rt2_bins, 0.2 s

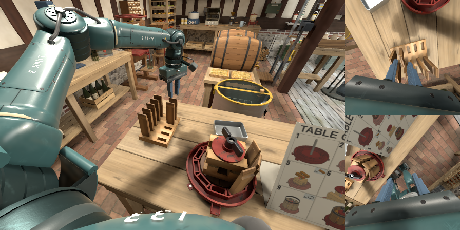R 297 -249 369, -1 -1 -100, -46 -89 1, 52. L 558 282 224, -1 -1 -100, -94 34 0, 26. Base. Head 29 40. Camera 104 41 531, 67 37 -64, 48 -88 0

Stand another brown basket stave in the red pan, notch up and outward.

0 128 128 128 128 128 128 135 131 139 118 128 128 180 195 128 128 128 128 128
